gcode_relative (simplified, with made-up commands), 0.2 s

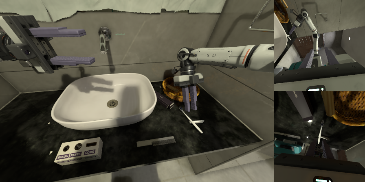R 429 -293 828, -57 -10 -82, 18 -98 0, 26. L 394 104 1124, -26 -96 4, -1 4 100, 50. Base. Head -4 40. Camera 155 -6 1185, 76 -5 -64, -7 -100 0

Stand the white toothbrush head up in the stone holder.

T1 G91 G1 X-1.1 Y-0.5 Z-5.9
